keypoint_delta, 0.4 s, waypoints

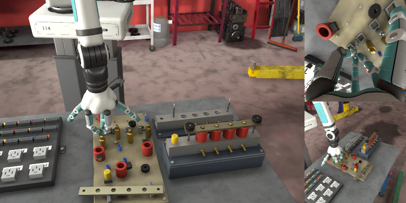R -152 572 661, 0 100 0, 1 0 -100, 7, tips 0 -11 146, 106 -35 135, 7 10 147, -7 10 147, -106 -35 135. Camera 1477, 0 58 82, 100 -1 0

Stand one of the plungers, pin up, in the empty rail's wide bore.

R528433507502501493503501507t500508496i490503507m495493496r505494496l510503507
